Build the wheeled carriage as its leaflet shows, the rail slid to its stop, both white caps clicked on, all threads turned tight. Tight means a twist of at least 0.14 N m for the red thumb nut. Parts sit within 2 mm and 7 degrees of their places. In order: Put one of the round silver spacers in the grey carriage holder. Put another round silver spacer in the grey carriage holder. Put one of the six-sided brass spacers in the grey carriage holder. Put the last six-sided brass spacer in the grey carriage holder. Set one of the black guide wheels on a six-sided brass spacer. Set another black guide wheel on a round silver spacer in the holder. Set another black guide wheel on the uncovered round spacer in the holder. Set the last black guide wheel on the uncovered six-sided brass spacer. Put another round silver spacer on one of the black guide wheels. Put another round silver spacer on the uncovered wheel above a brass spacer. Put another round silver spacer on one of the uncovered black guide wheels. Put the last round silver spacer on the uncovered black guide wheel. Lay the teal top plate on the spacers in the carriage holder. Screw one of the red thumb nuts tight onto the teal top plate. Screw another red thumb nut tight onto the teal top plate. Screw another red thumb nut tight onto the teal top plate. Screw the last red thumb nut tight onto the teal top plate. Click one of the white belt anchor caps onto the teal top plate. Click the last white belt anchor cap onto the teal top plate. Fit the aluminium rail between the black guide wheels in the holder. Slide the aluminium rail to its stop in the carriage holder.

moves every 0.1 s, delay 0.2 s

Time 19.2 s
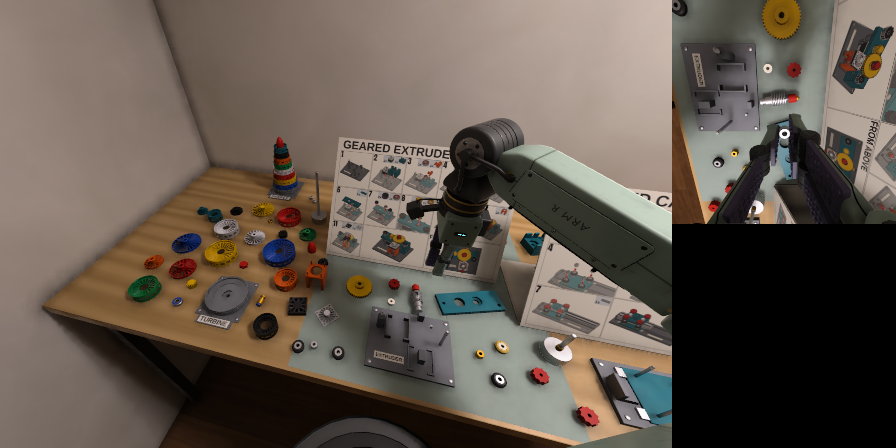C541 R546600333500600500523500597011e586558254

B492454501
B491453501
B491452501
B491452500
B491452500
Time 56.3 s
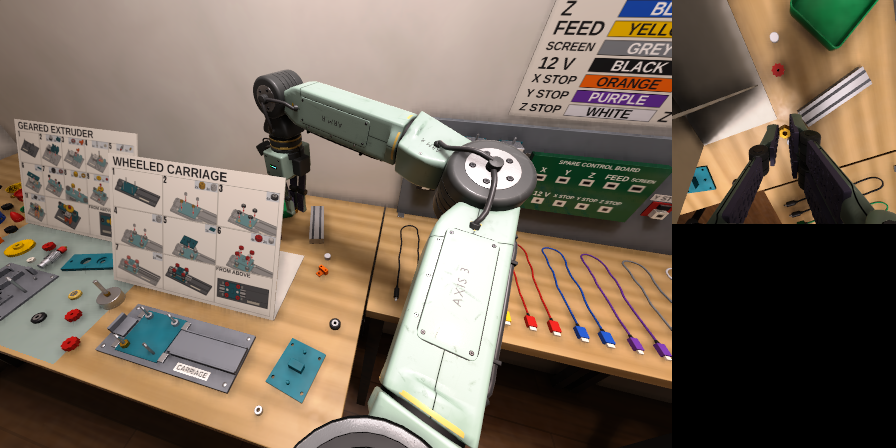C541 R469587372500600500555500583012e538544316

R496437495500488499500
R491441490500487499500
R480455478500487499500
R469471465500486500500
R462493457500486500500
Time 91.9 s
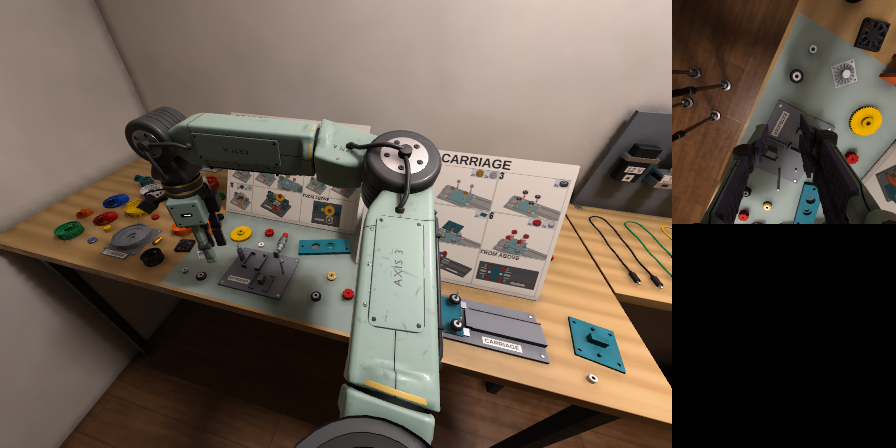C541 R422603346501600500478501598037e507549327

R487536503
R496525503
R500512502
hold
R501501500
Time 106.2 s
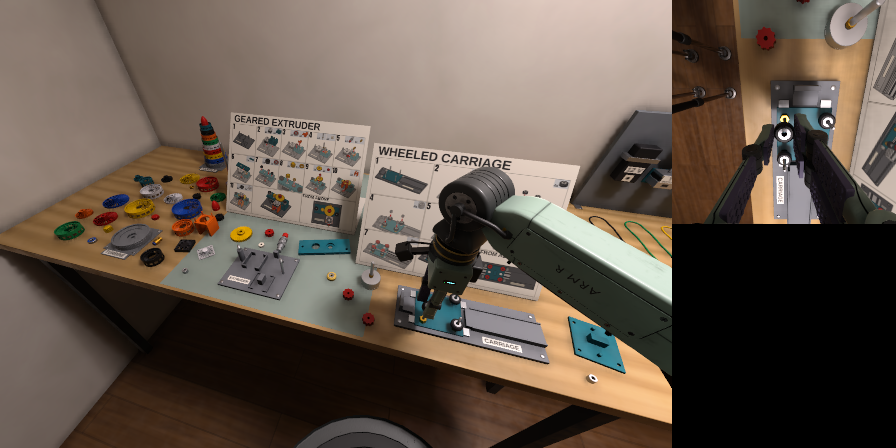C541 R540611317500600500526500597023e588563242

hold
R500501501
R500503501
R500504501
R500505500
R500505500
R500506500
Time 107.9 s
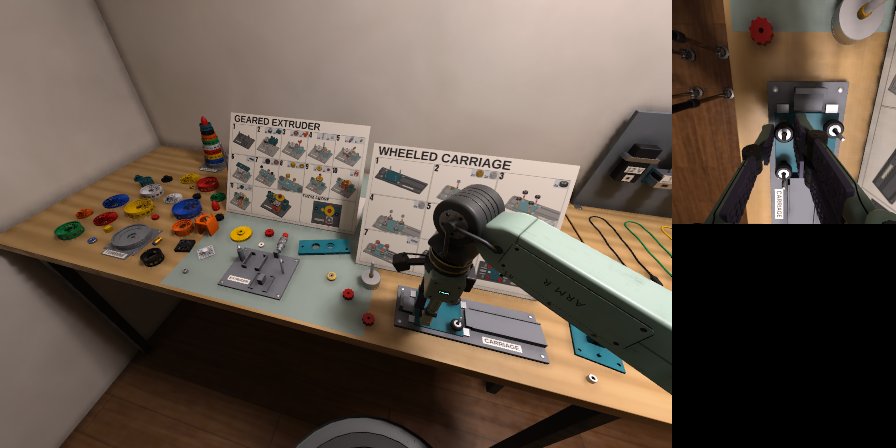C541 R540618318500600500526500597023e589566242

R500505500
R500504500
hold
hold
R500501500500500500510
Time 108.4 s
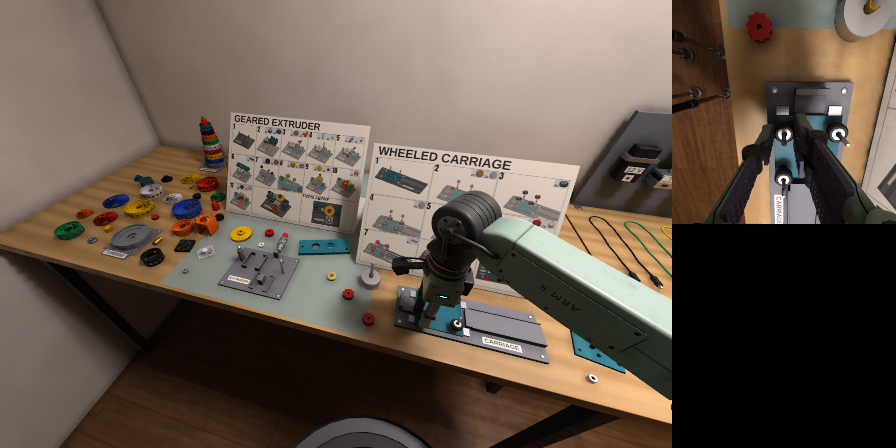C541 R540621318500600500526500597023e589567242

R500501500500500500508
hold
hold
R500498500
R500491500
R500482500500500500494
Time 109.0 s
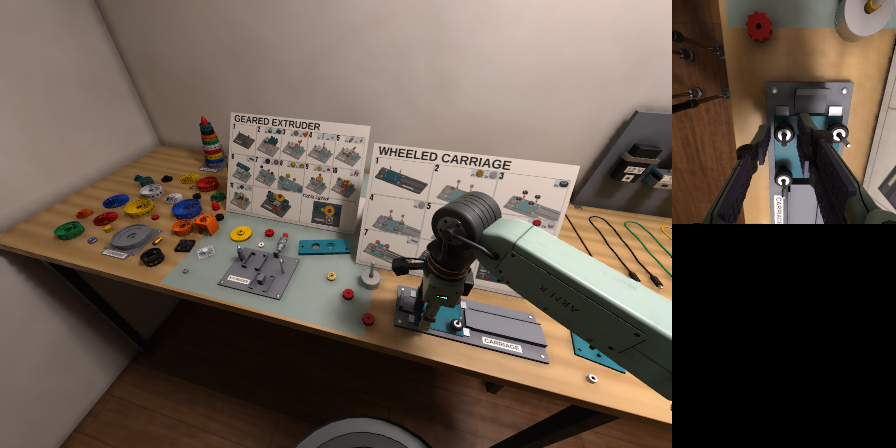C541 R540621318500600500526500597031e589568242

R496467501500499500500
R489458503500498500500
R470461508500497500500
R451473512500495500500
R438486516499494500500
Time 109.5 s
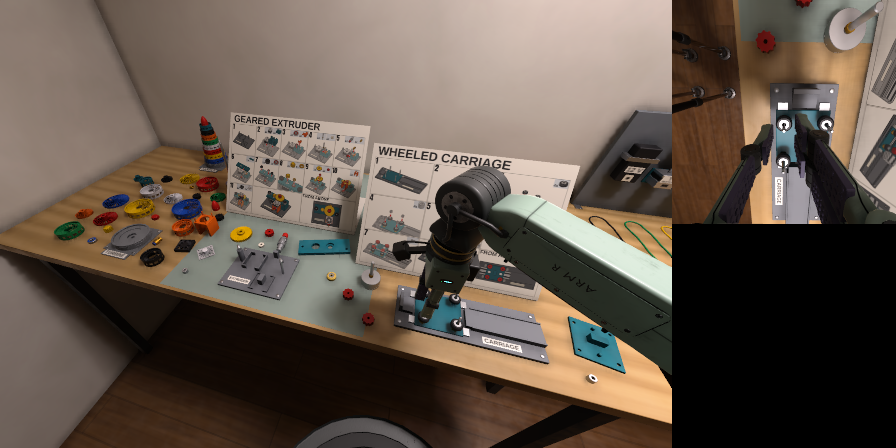C541 R537606318500600501524499597025e587559246

R436496516499493500500
R434500516500493501500
R433501516500492501500
R433500516500491501500e467491563
R434500517501491501500e462502566
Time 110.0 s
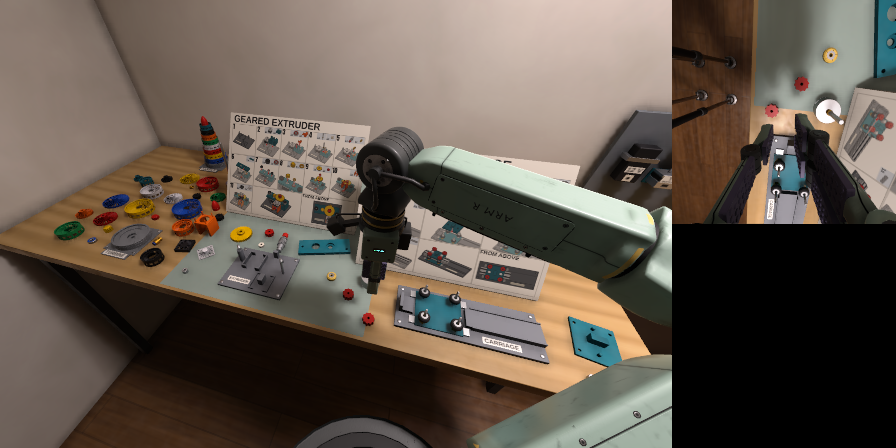C541 R506601326500600500513500599025e577548277

R435501516501491501500e459504561
R434501516500491501500
R435500516500491500500
R434500517501491501500e446505548
R433500517501490501500e443515547
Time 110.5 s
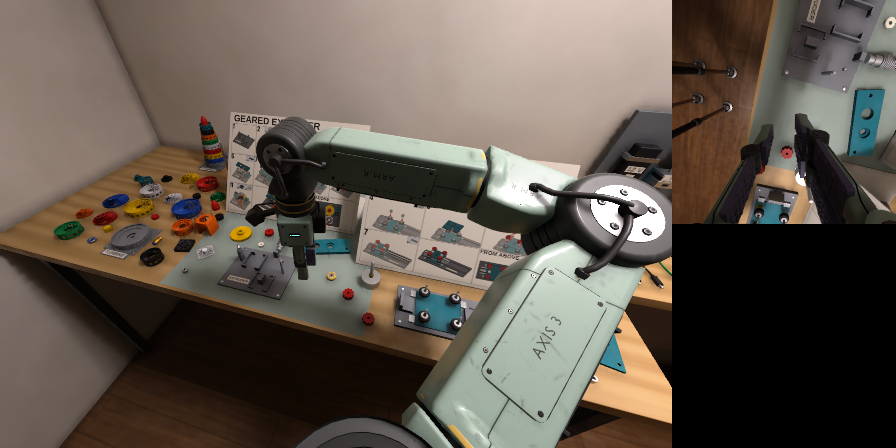C541 R472601334500600499497501600025e554546306

R435501517500491501500e442512538
R436501516501491500500e440504529
R436500516501491500500
R435500517501492501500
R434502518501492501500
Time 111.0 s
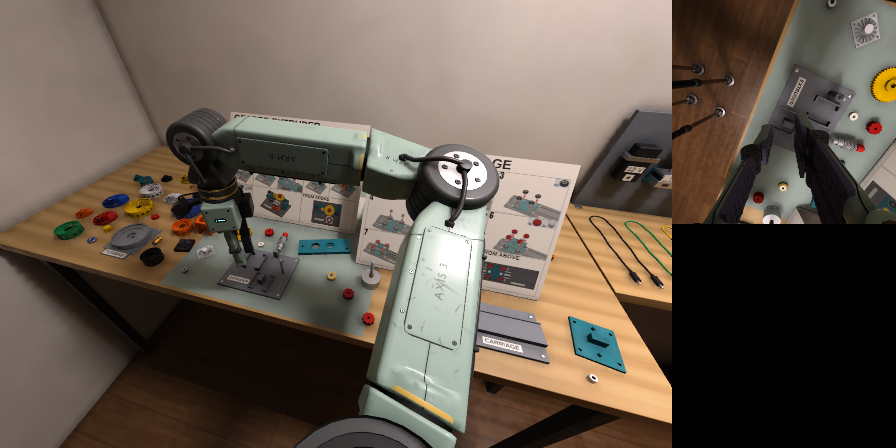C541 R438601342501600500481500598025e523550325

R437508517501493501500
R439516515501494501500
R454530513501495501500
R469541509501496501500
R486537506
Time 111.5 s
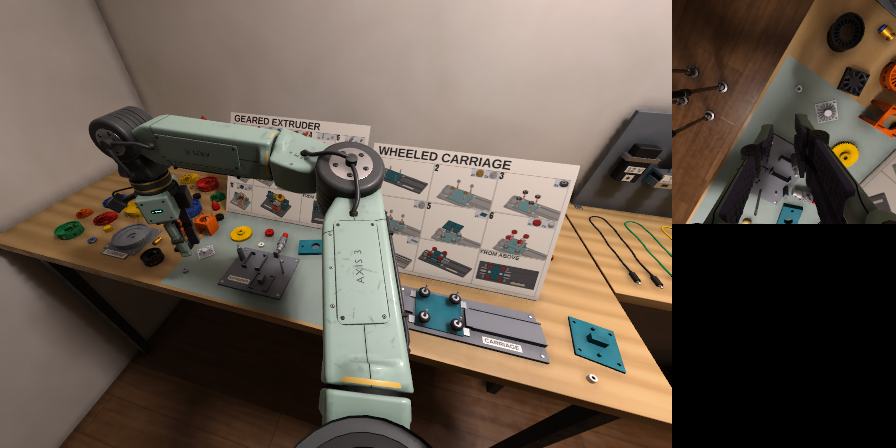C541 R406605350500600499469501595025e491555330

R495528503501499500500
R500514502
hold
R501501500500500501500
hold
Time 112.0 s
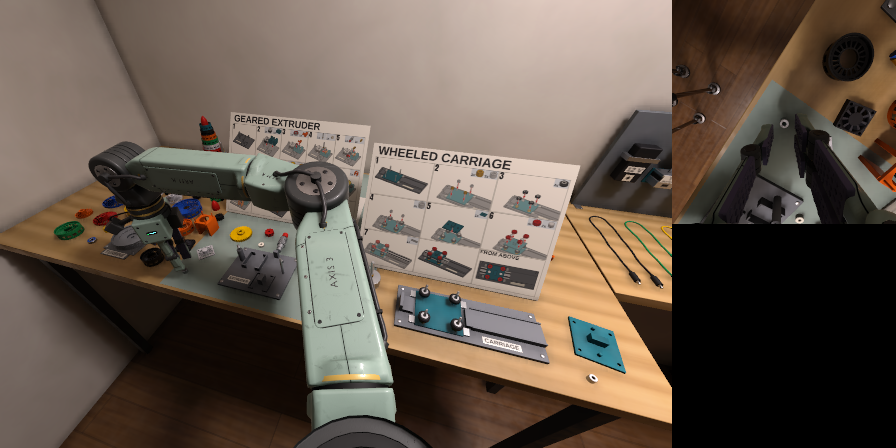C541 R400619351501600500466500594025e488561331

hold
R499506500
R499512500
R499517500
R500515501
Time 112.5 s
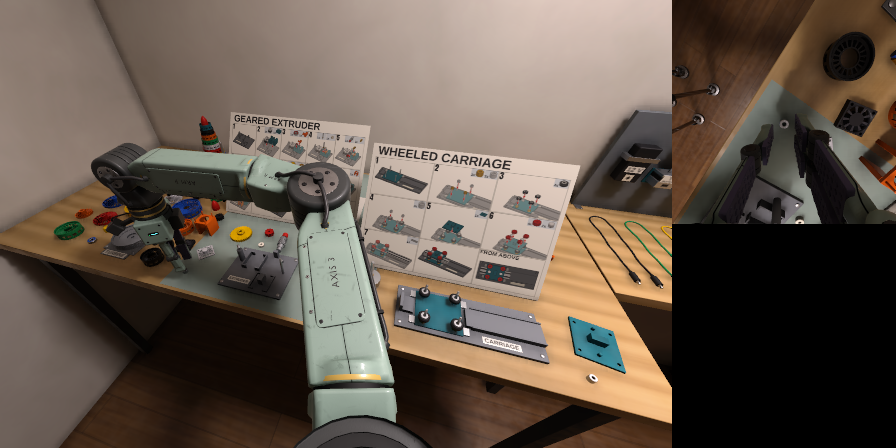C541 R400620351500600500466500594025e488562331

R500509500
hold
R500501500
R500500500500500500483
hold
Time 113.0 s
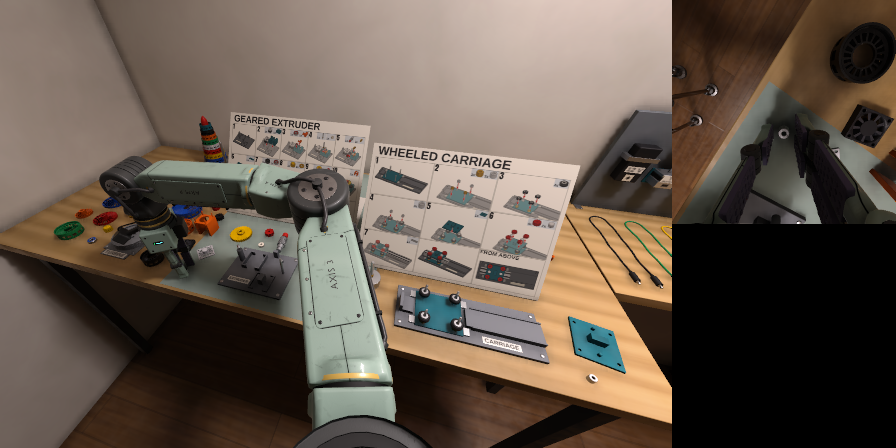C541 R400625351500600500466500594025e488564331

hold
R500500500
hold
hold
hold
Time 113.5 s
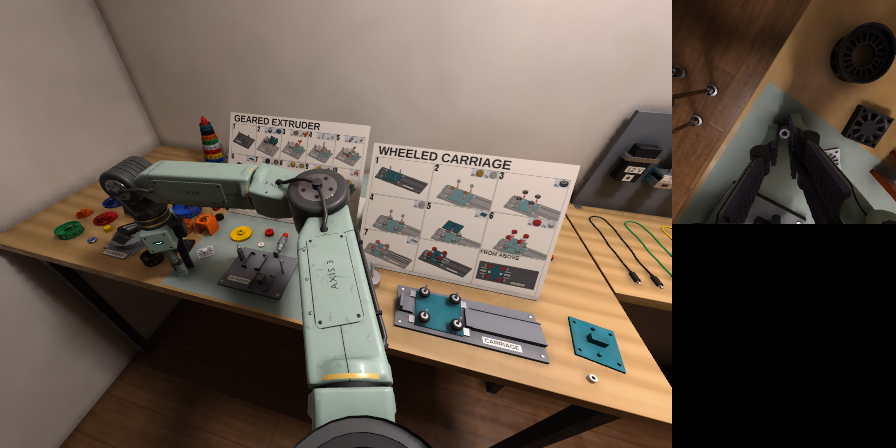C541 R400625351500600500466500594010e488564331

hold
R500492500
R501481500
R504466499500502500500
R510456498500503500500
R522451495500504500500
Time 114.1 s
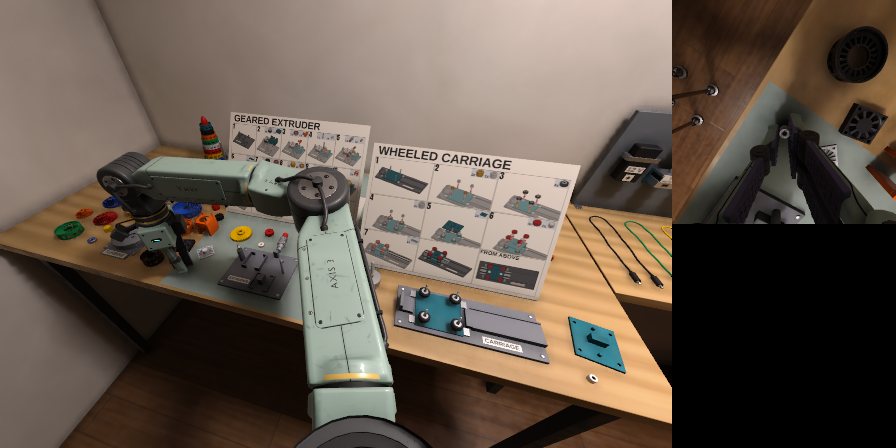C541 R400620351500600500466500594010e489560331

R537455491500505500500
R551472488500507500500
R561487485500507499500
R565497484499508499500
R566499484499508499500
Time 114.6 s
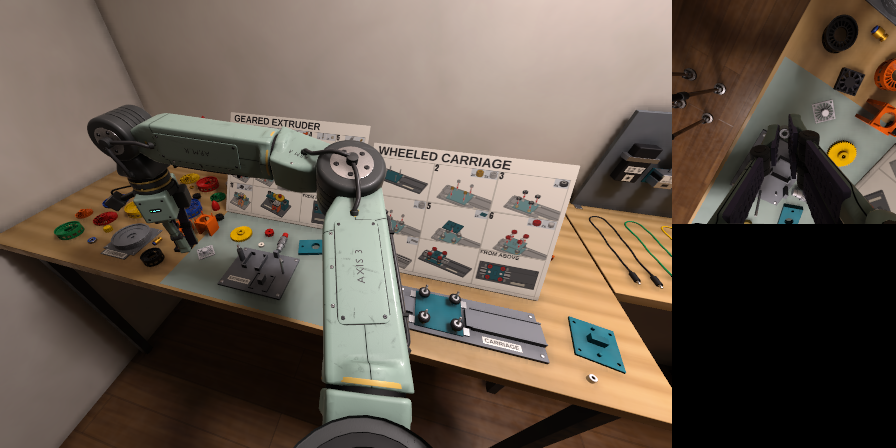C541 R417600347499600501475499597010e509550328

R566501484499509500500
R564501484499508500500
R564501484499509499500
R566501483499509499500
R565501484499509499500
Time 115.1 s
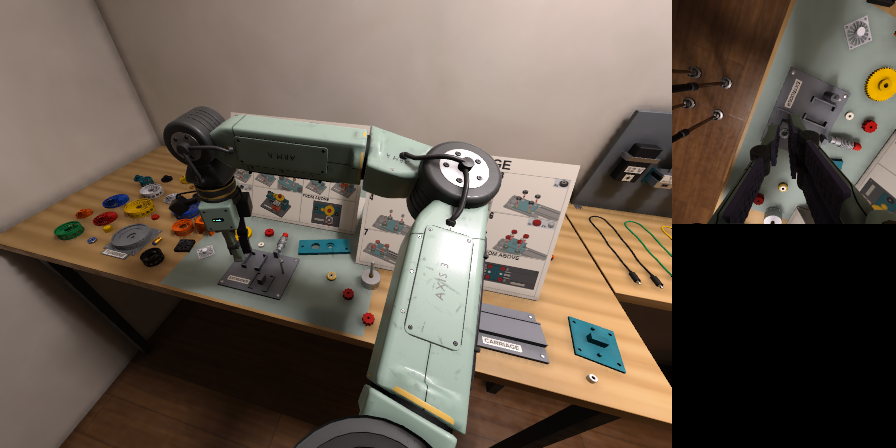C541 R451600339499600501489499599010e542549316

R566501484499509500500e554511458
R564501484499509500500
R566501484499509500500
R565500484499509499500
R566500484499508499500
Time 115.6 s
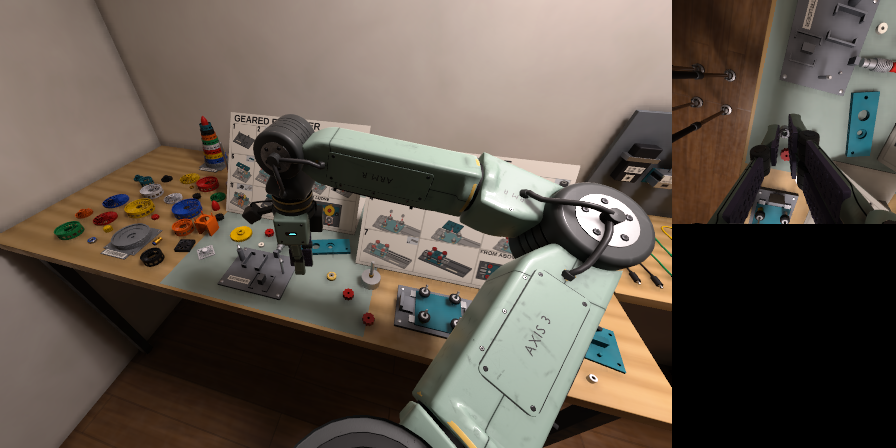C541 R484600331499600501505499600010e569554294

R566501484499508499500e531501434
R566501484499507500500e526500430
R564501484499506499500e519500433
R564504484500506499500e512500434
R557513486500505499500e508506444
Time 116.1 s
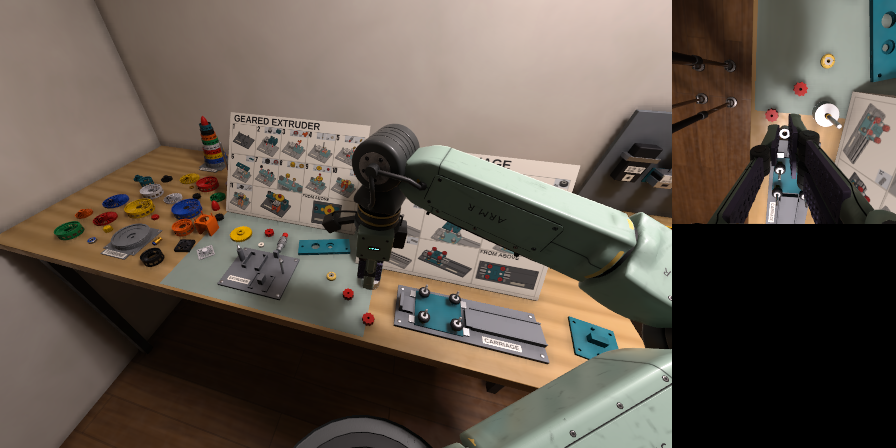C541 R517600323499600500519500598010e585557261

R545521489500504500500
R528524494
R513521497500501499500
R503513499
hold
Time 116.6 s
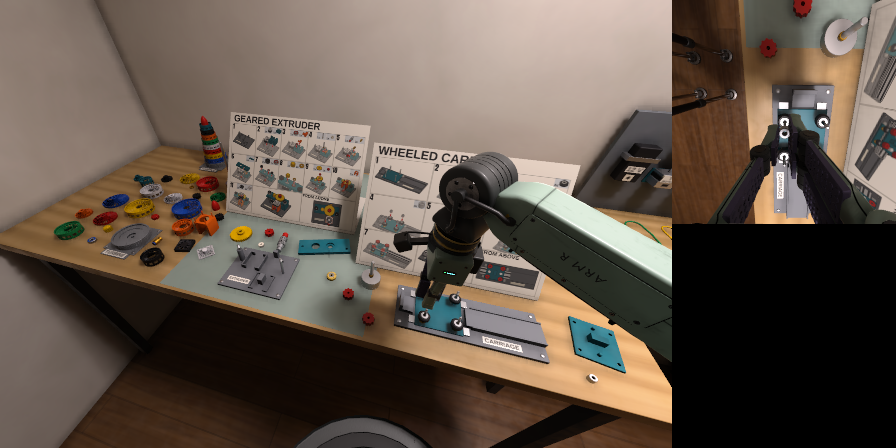C541 R540608317499600500526500597010e588563242

hold
hold
hold
R499501501
R499503501
R500504501
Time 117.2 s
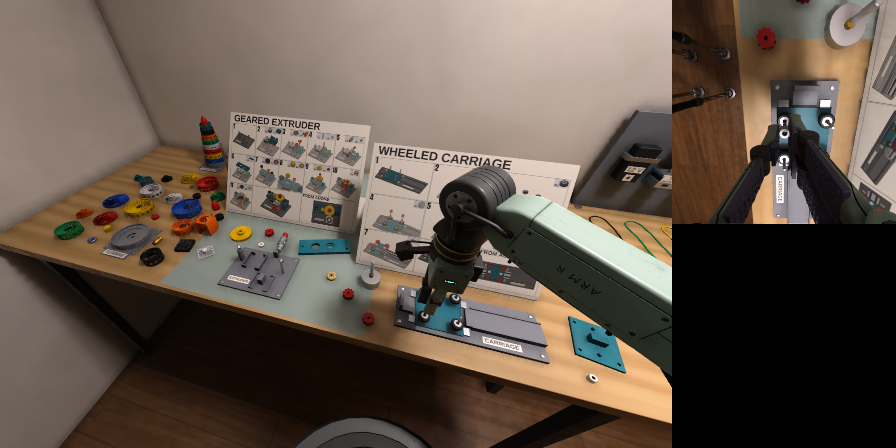C541 R540610317500600500526500597010e588563242

R500505500
R500505500
R500506500
R500507500
R500506500
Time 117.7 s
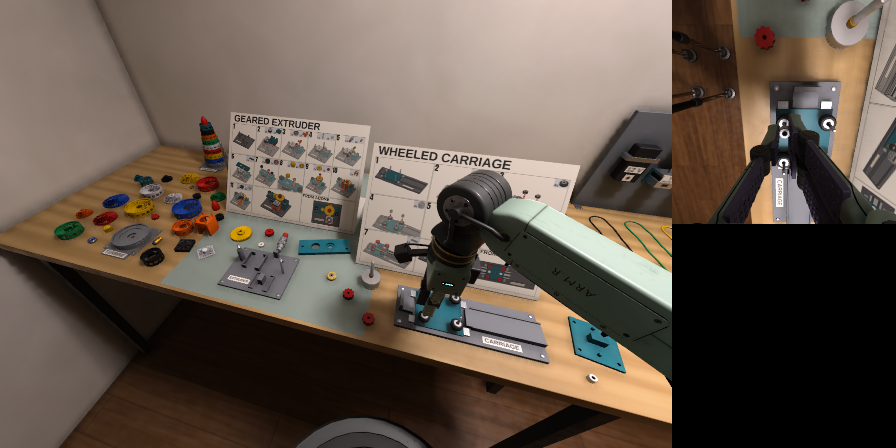C541 R540613318500600500526500597010e588564242

R500505500
R500505500
R500505500
R500505500
R500505500
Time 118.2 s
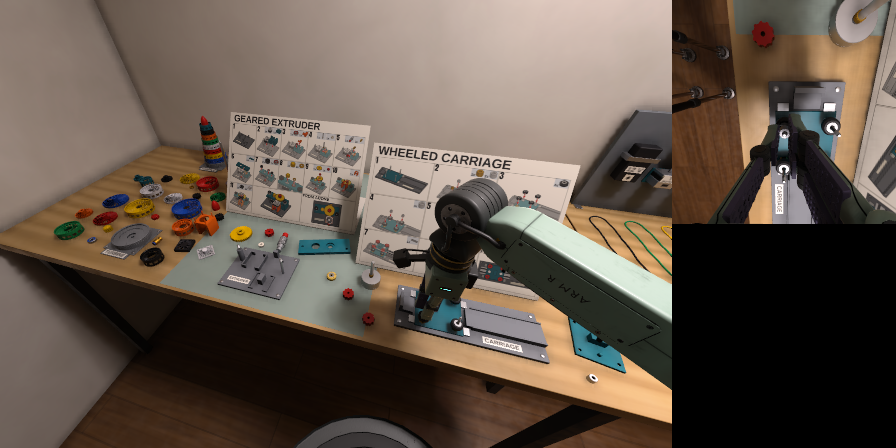C541 R540616318500600500526500597010e588566242

R500504500
hold
hold
R500501500500500500507
hold
hold
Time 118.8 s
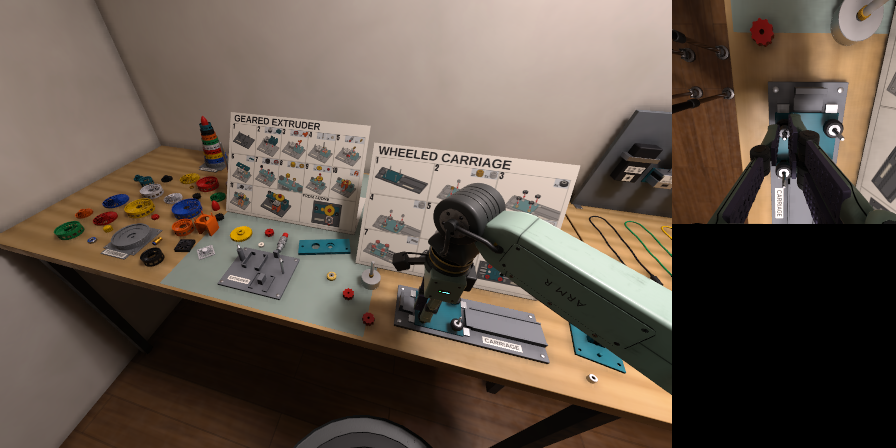C541 R540617318500600500526500597010e589566242

hold
R500498500
R500492500
R501483500500500500508
R507470498
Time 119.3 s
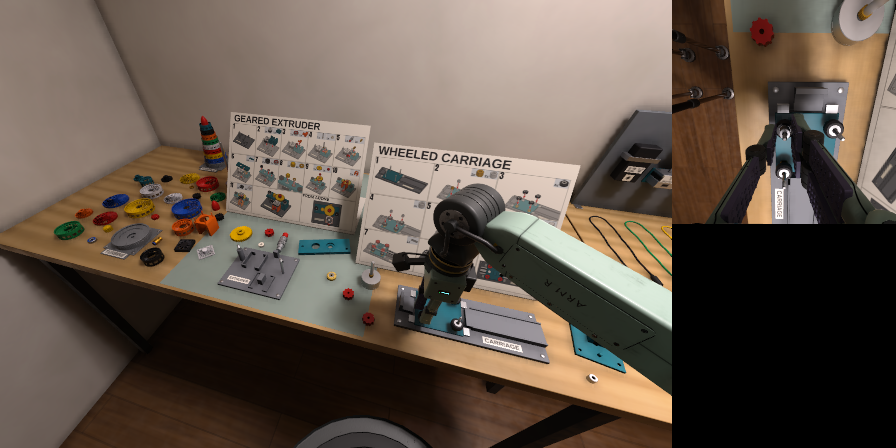C541 R540617317500600500526500597017e589566242

R517463494e494474482
R534468487e492475467
R550479481e492487456
R559491477e489491452
R561498476e489496457
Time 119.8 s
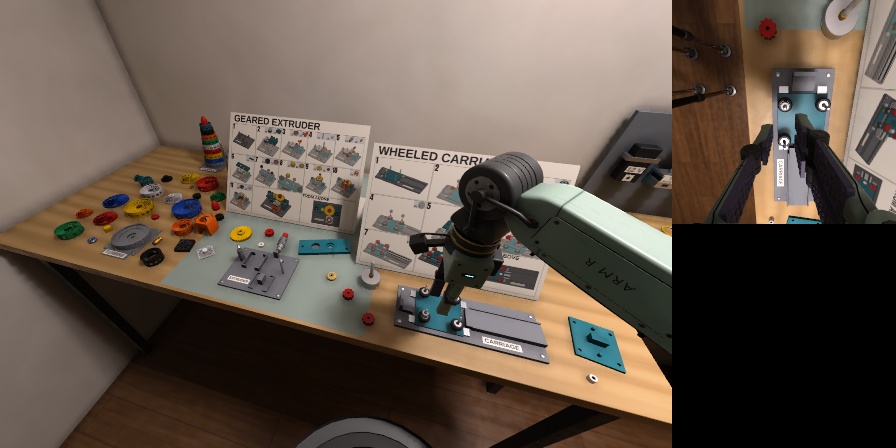C541 R550603314500600501526499597025e586557230

R561500476
R562500476e491502470
R561501476e489493475
R560502477e491495481
R560508477e496507486
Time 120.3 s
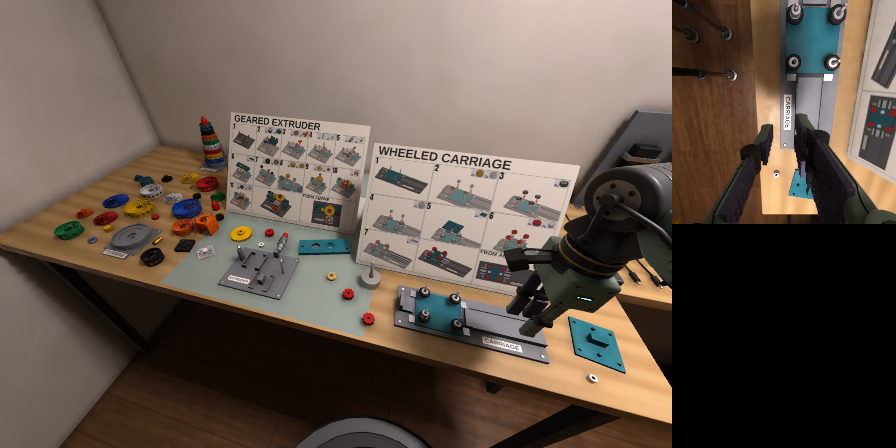C541 R581601302499600501526500597025e581556212

R554518479
R542531484
R528540489
R513535496
R505526499
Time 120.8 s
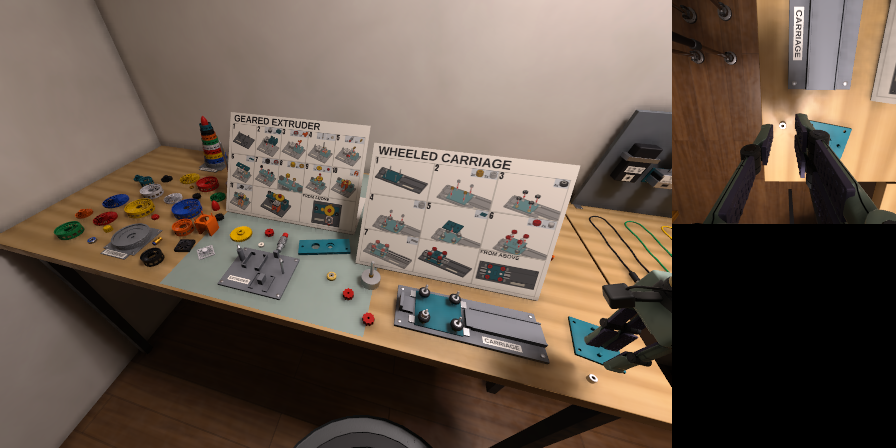C541 R607610292499600500526500597025e580564206

R500513501
hold
hold
hold
R500505500
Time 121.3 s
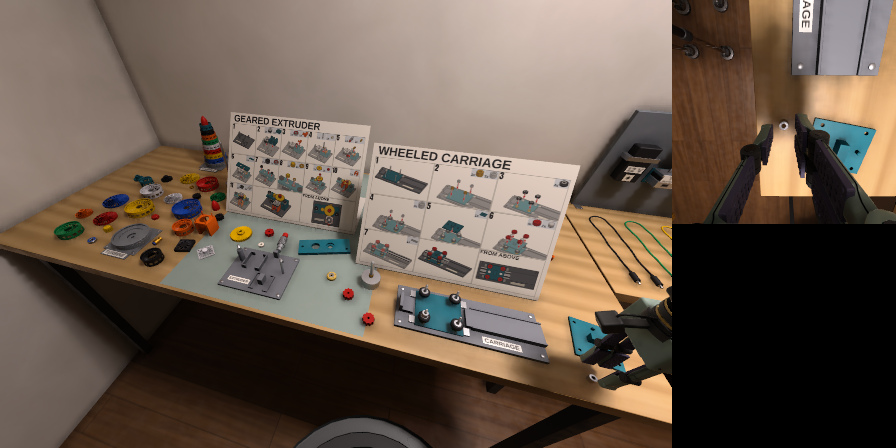C541 R609619291500600500526500597025e581567206

R500511500
R500515500
R500515500
R500509500
hold
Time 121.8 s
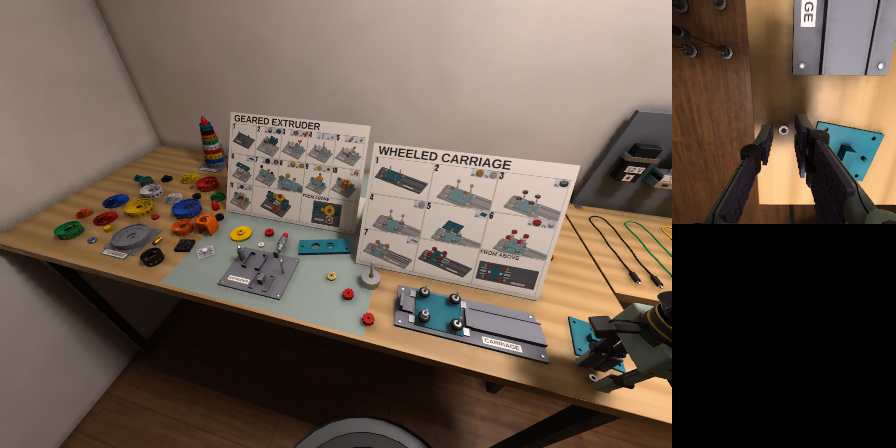C541 R609624291500600500526500597025e581570205

hold
R500500499500500500483
hold
R500500500
hold
hold
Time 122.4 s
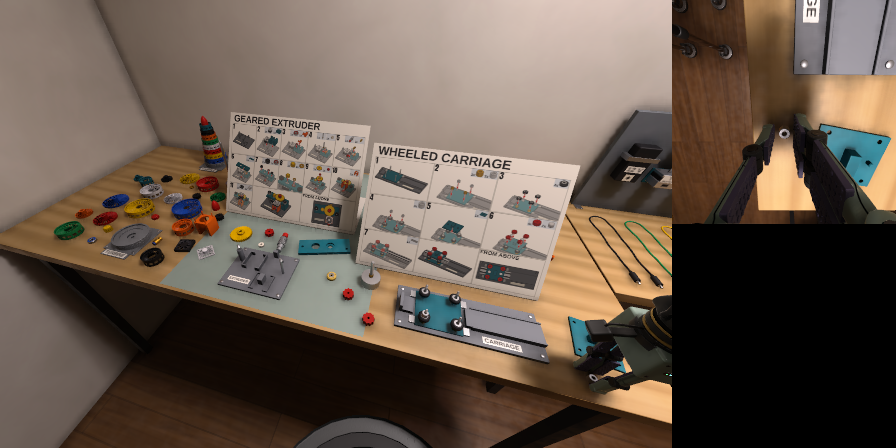C541 R609625291500600500526500597015e581570205

hold
R500500500500500500497
hold
hold
hold
